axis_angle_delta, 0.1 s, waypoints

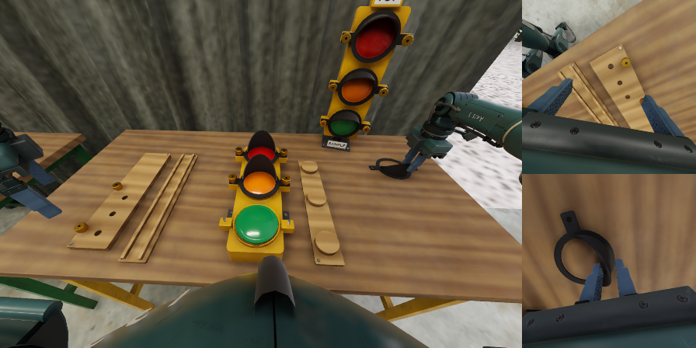R 594 -480 908, 0 0 -100, -100 -4 0, 22. L 318 448 1031, 0 -1 -100, 67 74 -1, 110. Base. Head 3 44. Camera 111 4 1306, 72 4 -69, 5 -100 0

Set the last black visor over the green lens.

right position: 0.0 0.0 -0.4; rotation: 0.29 -0.31 -0.91 0.8
left position: 0.0 0.0 0.0; rotation: 0.69 0.08 -0.72 0.5
base: 0.0 0.0 0.0
head: -0.2 -0.8
